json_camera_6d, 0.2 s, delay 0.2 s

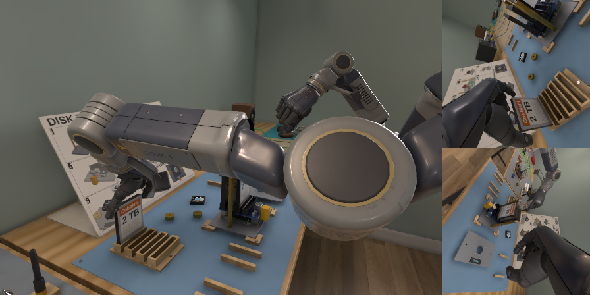R 193 -51 764, -37 75 55, -68 18 -71, 16, tips 16 25 124, 15 69 125, 6 43 74, -10 40 66, -22 39 59. L -192 115 534, -44 79 43, -42 24 -87, 56, tips 15 2 124, 15 -95 125, 6 -44 74, -10 -40 66, -21 -39 59. Base. Camera 362, 2 -96 -27
{"right": {"position": [0.193, -0.051, 0.764], "rotation": [0.637, 0.630, -0.444, -0.679, 0.185, -0.711], "gripper": 0.016, "thumb": [0.016, 0.025, 0.124], "index": [0.015, 0.069, 0.125], "middle": [0.006, 0.043, 0.074], "ring": [-0.010, 0.040, 0.066], "little": [-0.022, 0.039, 0.059]}, "left": {"position": [-0.192, 0.115, 0.534], "rotation": [0.793, 0.563, -0.232, -0.424, 0.238, -0.874], "gripper": 0.056, "thumb": [0.015, 0.002, 0.124], "index": [0.015, -0.095, 0.125], "middle": [0.006, -0.044, 0.074], "ring": [-0.010, -0.040, 0.066], "little": [-0.021, -0.039, 0.059]}, "base": [0.000, 0.000, 0.000]}

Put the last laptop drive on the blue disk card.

{"right": {"position": [0.193, -0.051, 0.764], "rotation": [0.637, 0.630, -0.445, -0.679, 0.185, -0.711], "gripper": 0.016, "thumb": [0.016, 0.025, 0.124], "index": [0.015, 0.069, 0.125], "middle": [0.006, 0.043, 0.074], "ring": [-0.010, 0.041, 0.067], "little": [-0.021, 0.039, 0.059]}, "left": {"position": [-0.192, 0.115, 0.534], "rotation": [0.793, 0.563, -0.232, -0.424, 0.237, -0.874], "gripper": 0.029, "thumb": [0.016, -0.022, 0.124], "index": [0.017, -0.071, 0.125], "middle": [0.006, -0.044, 0.071], "ring": [-0.010, -0.041, 0.064], "little": [-0.021, -0.039, 0.057]}, "base": [0.000, 0.000, 0.000]}
